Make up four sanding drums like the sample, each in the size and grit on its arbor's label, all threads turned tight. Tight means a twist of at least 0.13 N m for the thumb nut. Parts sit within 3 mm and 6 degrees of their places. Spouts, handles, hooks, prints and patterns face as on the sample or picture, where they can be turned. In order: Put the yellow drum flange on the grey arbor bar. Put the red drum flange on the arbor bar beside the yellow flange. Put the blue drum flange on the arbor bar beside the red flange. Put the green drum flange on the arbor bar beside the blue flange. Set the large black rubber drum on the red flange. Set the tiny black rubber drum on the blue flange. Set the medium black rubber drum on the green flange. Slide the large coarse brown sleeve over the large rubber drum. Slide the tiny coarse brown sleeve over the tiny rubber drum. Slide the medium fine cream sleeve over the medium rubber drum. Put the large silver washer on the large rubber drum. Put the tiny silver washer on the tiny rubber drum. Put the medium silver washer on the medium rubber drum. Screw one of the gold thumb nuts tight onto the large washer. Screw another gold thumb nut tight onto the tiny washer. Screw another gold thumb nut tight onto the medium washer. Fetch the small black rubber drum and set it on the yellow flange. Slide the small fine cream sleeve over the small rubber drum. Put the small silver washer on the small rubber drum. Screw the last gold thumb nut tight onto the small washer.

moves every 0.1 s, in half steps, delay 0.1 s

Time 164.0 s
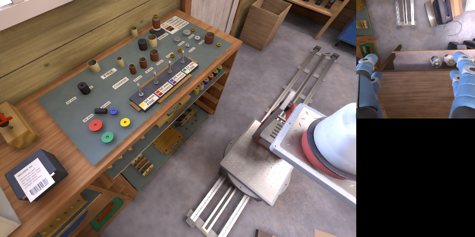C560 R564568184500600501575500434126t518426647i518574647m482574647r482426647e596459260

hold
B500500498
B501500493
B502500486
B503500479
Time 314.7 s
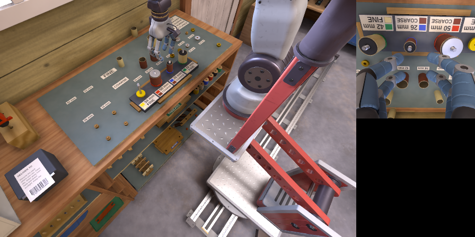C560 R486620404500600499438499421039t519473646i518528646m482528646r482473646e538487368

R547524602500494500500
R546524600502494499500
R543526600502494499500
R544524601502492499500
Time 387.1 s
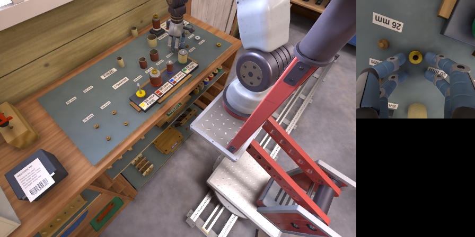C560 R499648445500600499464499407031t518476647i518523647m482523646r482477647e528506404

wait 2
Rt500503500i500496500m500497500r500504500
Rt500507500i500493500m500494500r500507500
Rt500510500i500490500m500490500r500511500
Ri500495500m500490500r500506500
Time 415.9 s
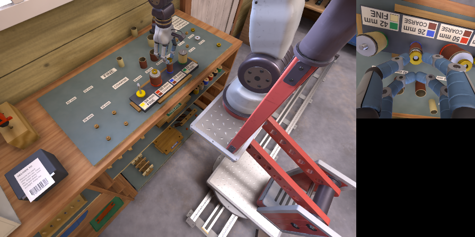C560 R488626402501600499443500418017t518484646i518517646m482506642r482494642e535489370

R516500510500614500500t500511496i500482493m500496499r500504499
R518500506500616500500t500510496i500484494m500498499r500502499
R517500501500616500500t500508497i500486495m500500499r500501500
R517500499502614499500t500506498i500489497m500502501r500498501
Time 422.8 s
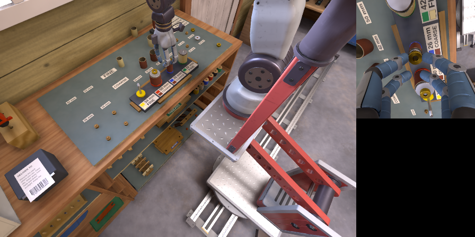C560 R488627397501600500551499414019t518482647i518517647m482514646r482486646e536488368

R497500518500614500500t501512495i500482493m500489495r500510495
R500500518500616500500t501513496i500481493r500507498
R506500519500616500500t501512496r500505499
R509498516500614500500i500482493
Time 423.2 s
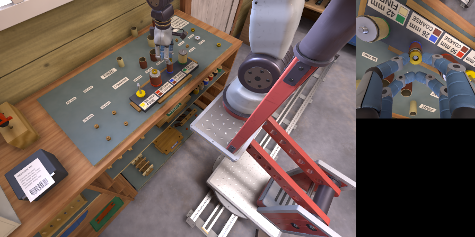C560 R487627401500600499470499404017t518484647i518517647m482506642r482493643e535489369

R512500514502614499500t500510496i500483494m500497499r500503499
R515500511500614497500t500508497i500486495m500500501r500501500
R518500509500614500500t500506497i500489496m500502501r500498500
R518500506500614500500t500505498i500490497m500503501r500497501
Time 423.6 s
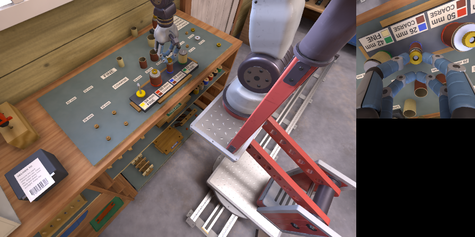C560 R490627404501600499409501458018t518484647i518517647m482507643r482493643e535489371

R518500500500614500500t500504498i500491497m500504501r500496501
R519500497500614500500m500502501
R518498493502614499500t500506498i500488496m500499500r500501500
R515500490500614500500t500508497i500485494m500495498r500505498
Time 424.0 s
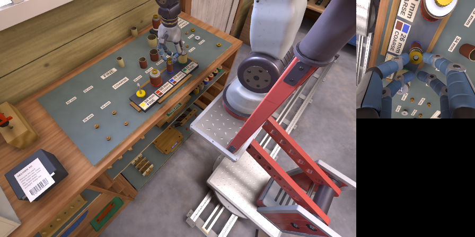C560 R494627404500600499408501539018t518484646i518518647m482510644r482489644e538488370

R514500488500614500500t500510497i500483494m500494498r500506498
R511500485500616500500i500485494
R507498484499614498500t500509497i500486495m500498499r500502499
R503498482500614500500t500508497i501488496m500501500r500499500
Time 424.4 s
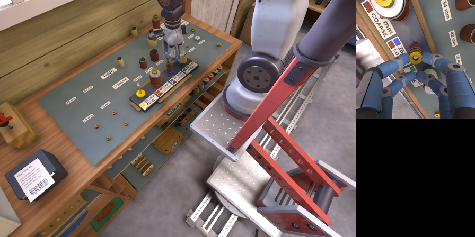C560 R496627401501600500468501595017t518484647i518517647m482506643r482493643e540487369

R500500482500614500500t500506498i501490497m500502501r500498501
R496500483500614500500t500505498i501491497m500503501r500497501
R491500484500616500500i501492497m500503501r500497501
R490500485500616500500t500505498i501492498m500503501r500497501
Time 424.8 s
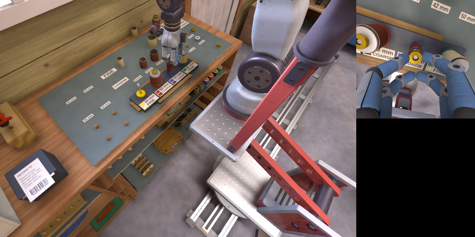C560 R496627397501600499548500588018t518483647i518517647m482508644r482491644e540487367

R487500488500614500500i501492498
R485500492500614500500t500507498i501490497m500499500r500501500
R483500496500616500500t500507497i501488496m500497499r500503499
R482500500500616500500i501489496
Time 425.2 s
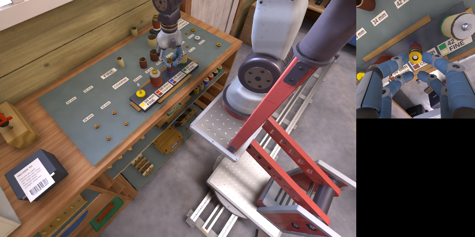C560 R493627395501600499597500523018t518483647i518517647m482510644r482489644e539487366

R483500501500606500500i501490496m500499499r500501499
R488500502500568500500t500507498i501491497m500501500r500499500
Ri501490496m500501500r500499500
Rt500508498i501488496m500499500r500501500
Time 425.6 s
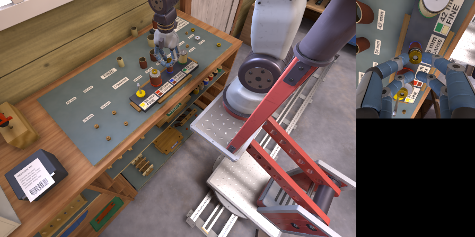C560 R490627395501600499593499462018t518483647i518517647m482508644r482491644e537488367

R500500500500500500500t500508497i501488496
Rt500506498i501491497
R500500500500498500500t500502499i500497499m500501500r500499500
R500500500500496500500t500499500i500501500
R502500499500494500500m500502500r500498500
R502500499500490500500t500499500i500501500m500502500r500498500
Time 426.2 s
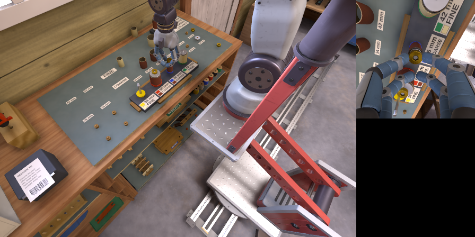C560 R490627395501600499593499463020t518483647i518518647m482508643r482491644e537488367

R503500500500482500500t500499500m500502500r500498500
R504500499500470500500t500497500i500503500m500504501r500496501
R512500498500438500500t500495499i500504499m500508501r500493501
R516500500500404500500t500497499m500509502r500492502
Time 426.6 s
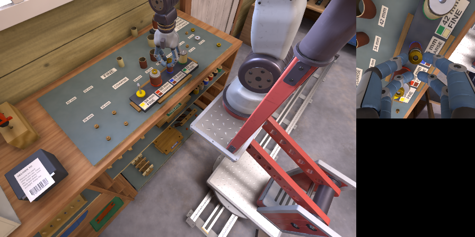C560 R491627395501600499597499476023t518481647i518520647m482510644r482489644e537487367

R518500503500388500500i500502500m500508502r500492502
R517498504500386500500m500506502
R515498508500384500500
R513500512500384500500i500499500r500498501
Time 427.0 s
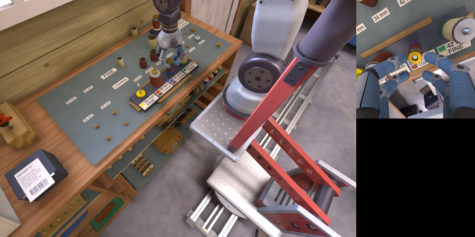C560 R494627395501600500587500549029t518478646i518523647m482520646r482480646e539487366

R510502515500384500500t501500500
R507500518500384500500m500501500
R503500519500384500500
R500500518500384500500
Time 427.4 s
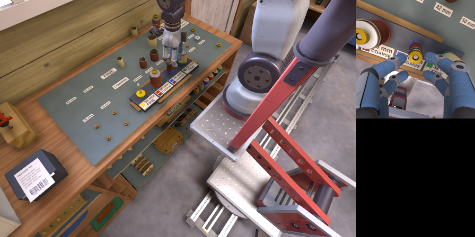C560 R496627398501600500520500598029t519478646i518522647m482521646r482478647e540487367

R496500517500384500500
R493500516500386500500
R489500515500386500500
R486500512499384498500
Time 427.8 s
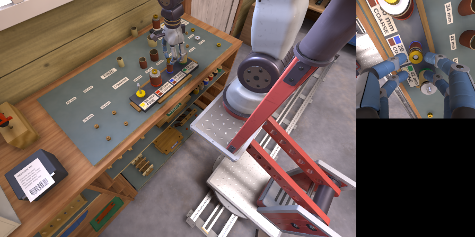C560 R496627402500600500441501580029t519478646i518522647m482522647r482478647e539487369

R484500509499384498500
R483500504500384500500
R482500500500384500500
R483500499500392500500
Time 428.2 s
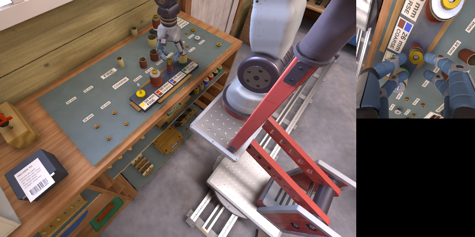C560 R493627404501600499400501509029t519478646i518522647m482522647r482478647e537488371

R490502498498432501500
R497500497498474501500
R500500500
hold
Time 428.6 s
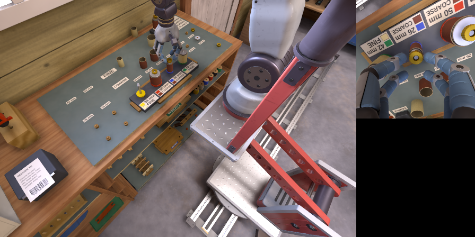C560 R490627404501600499409500458029t519478646i518522647m482522647r482478647e536489371

Ri500497500m500498500r500502500
R500500500500506500500t500504501i500494500m500495500r500505500
R503500500500512500500t500508501m500492500r500505500
R503500500500512500500t500510500i500494500m500495500r500505500
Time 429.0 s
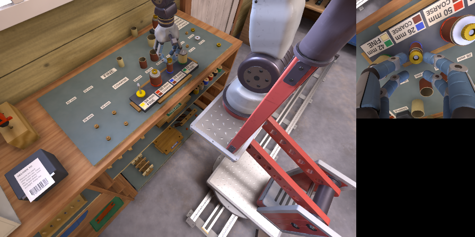C560 R490627404501600499408500461024t519480647i518519647m482519647r482481647e536489371

R503500500500510500500t500505500i500499499m500495500r500506500
R501500502502512499500t500501499m500496500r500505500
R501500502502518499500t500511495i500483493m500486494r500513494
R504500502500536500500t500520490i500469486m500475487r500524487
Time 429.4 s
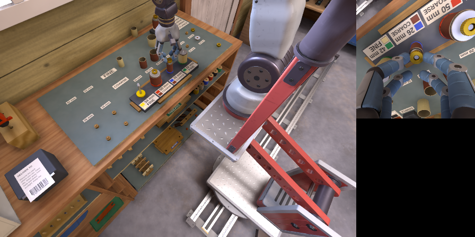C560 R491627404501600500405501469020t519484647i518520647m482513646r482487647e536489371

R508500501500556500500t500526487i500464481m500472483r500528483
R511500501500568500500i500466482m500479487r500521487
R512500498500568500500i500466482r500521488
R509498498500564500500t500524488m500480488
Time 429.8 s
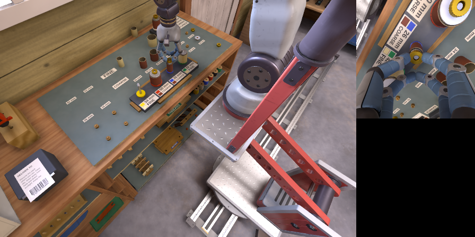C560 R493627404501600499400501510016t519486646i518518646m482505642r482494642e537488371

R509498498500560500500i500466483r500520489
R509500498500558500500
R507500496500556500500
R505498496500542500500t500523489i500467483m500481489
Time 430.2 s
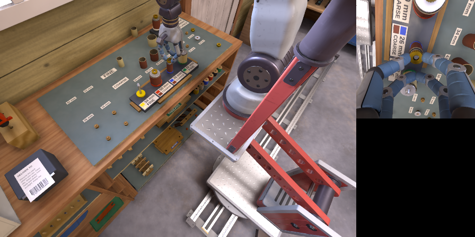C560 R494627403501600499414501551016t518485646i518518646m482505642r482494642e538488370

R503498497500528500500
R503500500500520500500
R498500501500492500500
hold
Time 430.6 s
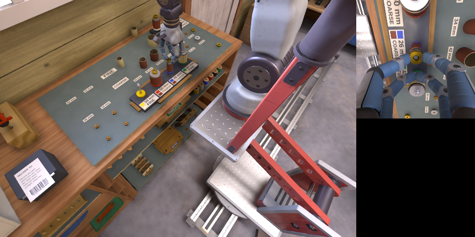C560 R495627403501600499425501566017t517485647i518518647m482505642r482495642e539488370

hold
Ri499467484r500519490
Rt501523489i499467484
Rt501513495i499481493m500489495r500511495
Rt500501500i500498500m500499500r500501500
Rt500499500i500501500m500501500r500500499
Rr500500499
Rt500500499i500500499m500500499r500500499
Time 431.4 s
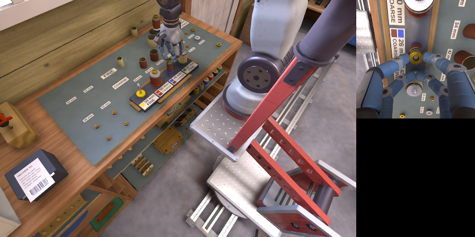C560 R495627403501600499420501561021t517483647i518520647m482507643r482493643e539488370

Rt500500499i500501500m500500499r500499500
Rt500496499i500504499m500504500r500496500
Rt501493499i500507499m500511502r500489502
Rt501494500i500506500m500513503r500488503
Rt501497500i500502500m500511503r500489503
Ri500499501m500507503
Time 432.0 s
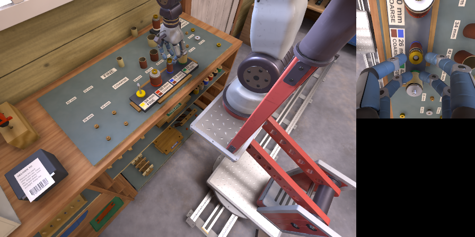C560 R495627403501600499420501561032t518477646i518525646m482515644r482484645e538488370

Ri500498500m500504501r500496501
Ri500498500
Rm500502500
hold
R503492500
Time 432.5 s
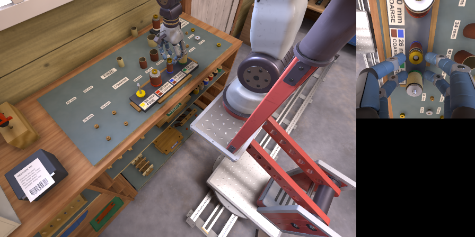C560 R495627403501600499420501561032t519476646i518524647m482523646r482477646e538488370

R503478500
R512468511500492500500
R532466531500472500500
R554474551500450500500
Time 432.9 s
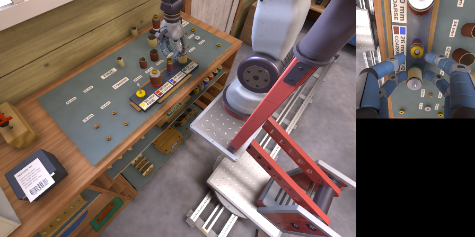C560 R497622404501600499418501557031t519476646i518524647m482523646r482477646e542486368

R570490564500434500500
R577508571500424500500
R581516573502420499500
R582520575502420499500
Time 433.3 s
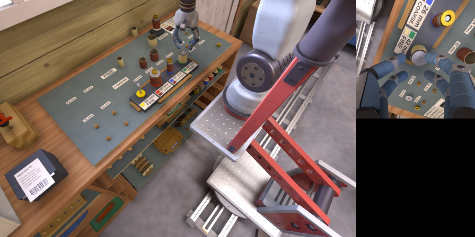C560 R511621418500600499401500511031t519476646i518524647m482523646r482477646e548485370

R581522573502420499500
R579524574502420499500
R579524574502418499500
R579526574502418499500
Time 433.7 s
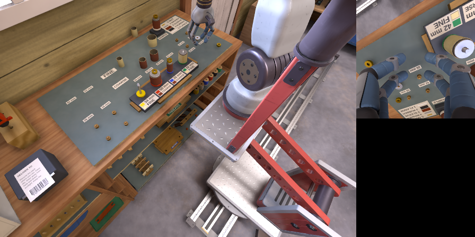C560 R528625433500600499411500454031t519476646i518524647m482523646r482477646e551487380

R581526573500420500500
R577526571500422500500
R570526564502428499500
R558526553502438499500
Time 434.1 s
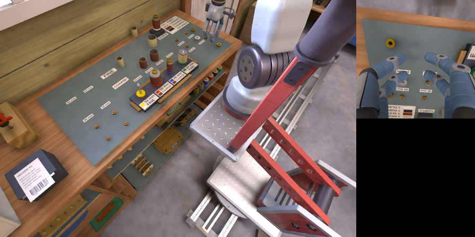C560 R545631448499600498450498413031t519476646i518523647m482523646r482477646e556492393

R543522542502452499500
R529518528502468499500
R514514514502484499500
R505508506
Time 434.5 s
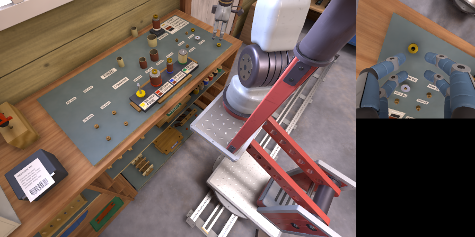C560 R553635456500600499479499402031t519476646i518523647m482523646r482477646e560496401

R501504502
hold
hold
hold
R497512500
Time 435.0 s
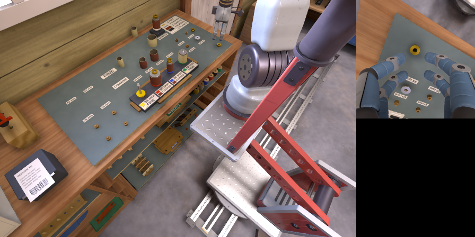C560 R553636457500600499480499402031t519476646i518523647m482523646r482477646e560496402

R497526500
R498538501
R498542501
R498540501
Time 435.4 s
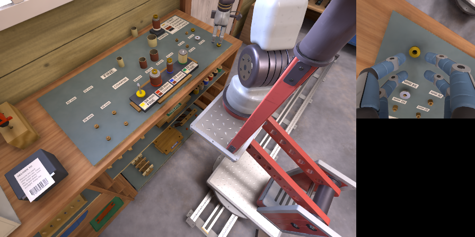C560 R553642457500600499480499402031t519476646i518523647m482523646r482477646e559499406

R500532500
R500522500
R500512500
R500504500
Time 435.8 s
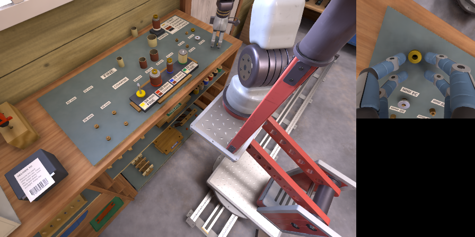C560 R553648457500600499480499402031t519476646i518523647m482523646r482477646e558502411

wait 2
Rt500502500i500497500m500497500r500503500
R500502500t500506500i500493500m500493500r500507500
Rt500509500i500490500m500490500r500510500
Rt500511500i500490500m500490500r500505500
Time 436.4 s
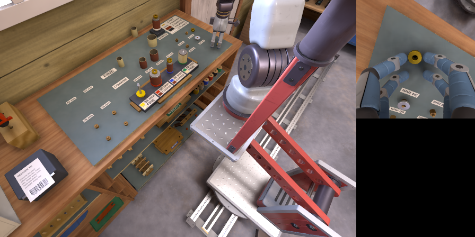C560 R553648457500600499480499402024t519480646i518520647m482519647r482481647e558503412

Rt500499500i500498500m500495500r500505500
Rt500501500i500497499m500499500r500501500
Rt500506497i500489495m500494497r500509497
Rt500513495i500482492m500486493r500515493
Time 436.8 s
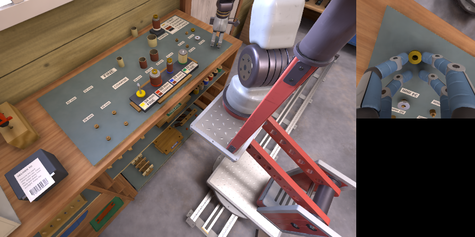C560 R553648457500600499480499402020t519482647i518517647m482513647r482486647e558503412

Rt500516494i500478491m500483492r500518492
Rt500515494i500480491r500512494
Rt500515494i500479491
hold
R499494498
R497484497
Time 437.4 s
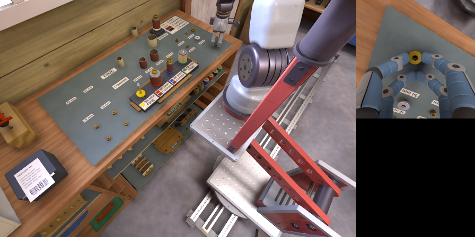C560 R553648457500600499480499402017t519483646i518516646m482506643r482494643e558503412

R487470488500494500500
R470460473500486500500
R451454458500478500500
R435452445500470500500
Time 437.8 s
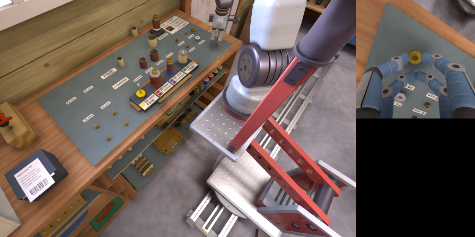C560 R550643454500600499484499401017t519483646i518516646m482506643r482494643e557499406

R426452437498464501500
R422454433498464501500
R420456431498464501500
R420458431500464500500
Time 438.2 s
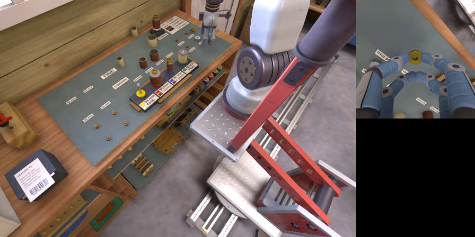C560 R535633441500600499508499400017t519483646i518516646m482506643r482494643e552492392

R419460432500464500500
R420460431498464501500
R423466434498466501500
R427474439498468501500
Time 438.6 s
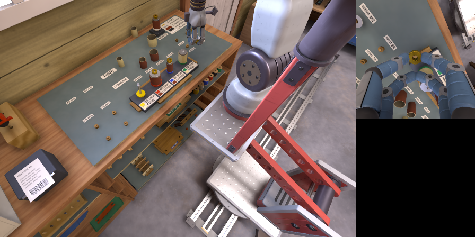C560 R516623425501600500537499407017t519483646i518516646m482506643r482494643e548487375

R437486448498474501500
R453498461498480501500
R469506476498486501500
R485510489
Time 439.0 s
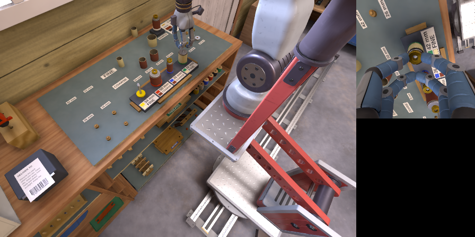C560 R505621416501600500552499415017t519483646i518516646m482506643r482494643e546486371

R495508497
hold
hold
hold
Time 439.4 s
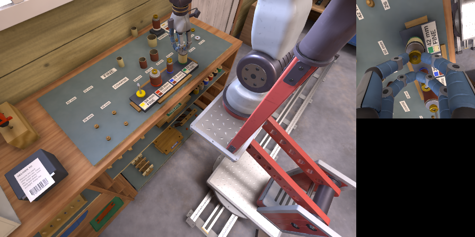C560 R503622414501600499554499416017t519483646i518516646m482506643r482494643e544487371

R501502502
R503506500
R502510499
R500512500
R498512501
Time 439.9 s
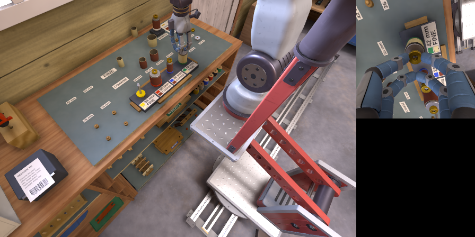C560 R503623414501600499554499416017t519483646i518516646m482506643r482494643e544487372

R500510500
R502508499
R500504500
hold
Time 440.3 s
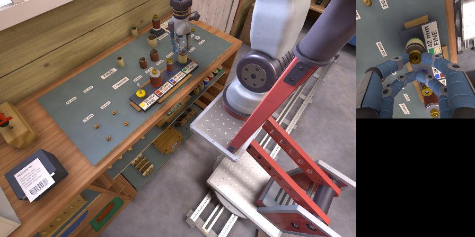C560 R503625414500600499554499416017t519483646i518516646m482506643r482494643e542487374

hold
R497502505500546500500t500508498i500489497m500495498r500505498
R496502514500594500500t500499500i500499500m500499500r500501500
R497502518500614500500t500501500m500499500
R500502518500616500500
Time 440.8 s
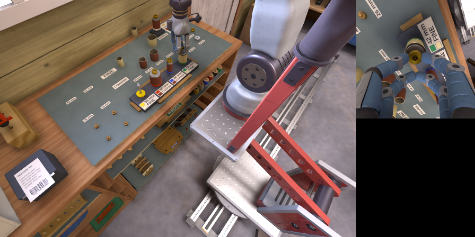C560 R503625416501600499525499403018t518483647i518517647m482506644r482494644e542488374

R504502517500616500500
R509502516500616500500
R512502514500616500500
R515502511500616500500i500497499
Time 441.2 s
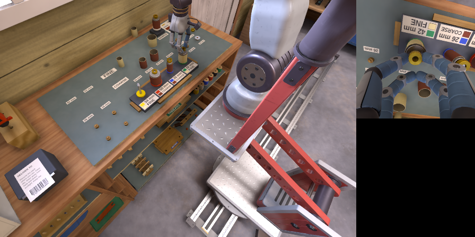C560 R503626419500600499444500417020t518482647i518518647m482507644r482493644e542488376

R518500509500616500500t500503499i500496499
R518500506500616500500
R517500501500616500500t500503499i500494499
R519502497499616498500
